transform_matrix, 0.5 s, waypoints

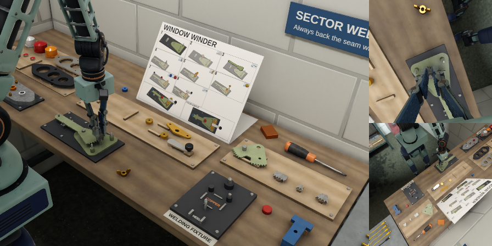R 398 93 76, 0 0 -100, -99 13 0, 13. Base. Camera -213 -705 798, 65 50 -58, 63 -77 4
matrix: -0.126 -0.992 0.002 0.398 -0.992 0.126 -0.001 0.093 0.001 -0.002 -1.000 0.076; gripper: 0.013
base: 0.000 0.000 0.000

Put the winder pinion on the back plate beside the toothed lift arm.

matrix: -0.126 -0.992 0.002 0.399 -0.992 0.126 -0.002 0.093 0.001 -0.002 -1.000 0.063; gripper: 0.007
